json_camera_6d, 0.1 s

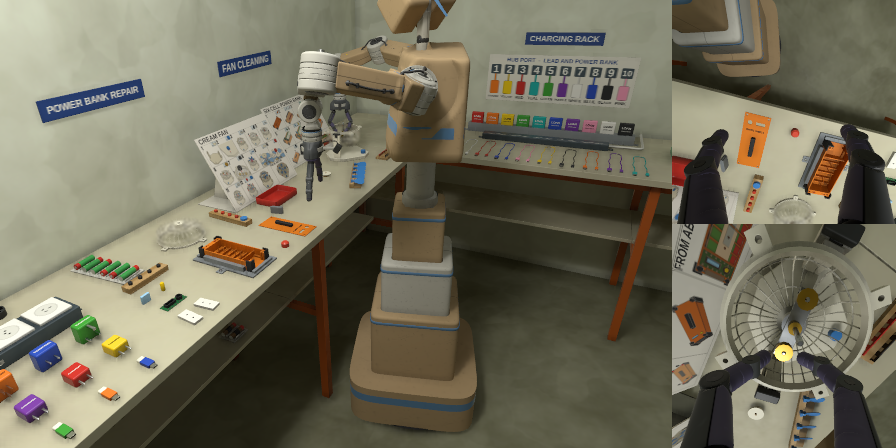R 23 -443 2193, 4 89 46, 100 -3 -3, 29, tips 0 -23 146, 0 23 146. L -64 -114 1409, 3 89 46, -19 46 -87, 126, tips 0 75 146, 0 -74 147. Base. Camera 1587, -4 -89 -46
{"right": {"position": [0.023, -0.443, 2.193], "rotation": [0.011, -0.457, 0.889, 0.999, -0.030, -0.028], "gripper": 0.029, "thumb": [0.000, -0.023, 0.146], "index": [0.000, 0.023, 0.146]}, "left": {"position": [-0.064, -0.114, 1.409], "rotation": [0.982, 0.056, -0.183, -0.188, 0.456, -0.870], "gripper": 0.126, "thumb": [0.000, 0.075, 0.146], "index": [0.000, -0.074, 0.147]}, "base": [0.000, 0.000, 0.000]}

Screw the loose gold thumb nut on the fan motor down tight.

{"right": {"position": [0.023, -0.444, 2.193], "rotation": [-0.023, -0.455, 0.890, 0.999, -0.048, 0.001], "gripper": 0.029, "thumb": [0.000, -0.024, 0.146], "index": [0.000, 0.022, 0.146]}, "left": {"position": [-0.063, -0.114, 1.409], "rotation": [0.982, 0.056, -0.182, -0.188, 0.457, -0.869], "gripper": 0.126, "thumb": [0.000, 0.075, 0.146], "index": [0.000, -0.074, 0.147]}, "base": [0.000, 0.000, 0.000]}
